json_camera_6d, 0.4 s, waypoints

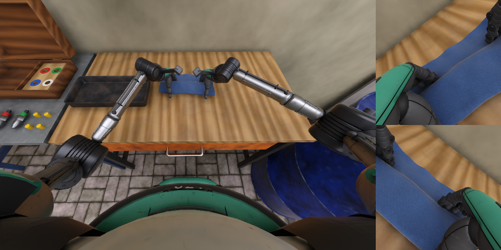R 81 -189 640, -14 45 88, -13 -89 44, 96, tips 15 -9 124, 21 103 125, 4 104 125, -13 104 121, -27 100 104. L -79 -195 642, 15 46 87, -14 88 -45, 96, tips 15 10 124, 21 -102 125, 4 -103 126, -13 -103 121, -28 -102 103. Base. Head 0 54. Camera 1284, 0 -48 -88
{"right": {"position": [0.081, -0.189, 0.640], "rotation": [-0.982, 0.057, -0.183, -0.133, -0.889, 0.438], "gripper": 0.096, "thumb": [0.015, -0.009, 0.124], "index": [0.021, 0.103, 0.125], "middle": [0.004, 0.104, 0.125], "ring": [-0.013, 0.104, 0.121], "little": [-0.027, 0.100, 0.104]}, "left": {"position": [-0.079, -0.195, 0.642], "rotation": [0.979, 0.057, -0.196, -0.141, 0.884, -0.446], "gripper": 0.096, "thumb": [0.015, 0.010, 0.124], "index": [0.021, -0.102, 0.125], "middle": [0.004, -0.103, 0.126], "ring": [-0.013, -0.103, 0.121], "little": [-0.028, -0.102, 0.103]}, "base": [0.000, 0.000, 0.000], "head": [-0.001, 0.951]}

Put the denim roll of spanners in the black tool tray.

{"right": {"position": [0.080, -0.188, 0.642], "rotation": [-0.982, 0.057, -0.182, -0.133, -0.889, 0.438], "gripper": 0.096, "thumb": [0.015, -0.008, 0.125], "index": [0.021, 0.103, 0.126], "middle": [0.004, 0.103, 0.125], "ring": [-0.013, 0.102, 0.121], "little": [-0.028, 0.101, 0.104]}, "left": {"position": [-0.079, -0.193, 0.644], "rotation": [0.979, 0.057, -0.196, -0.141, 0.884, -0.446], "gripper": 0.096, "thumb": [0.015, 0.009, 0.124], "index": [0.021, -0.102, 0.125], "middle": [0.003, -0.104, 0.125], "ring": [-0.013, -0.102, 0.121], "little": [-0.028, -0.102, 0.104]}, "base": [0.000, 0.000, 0.000], "head": [-0.001, 0.950]}
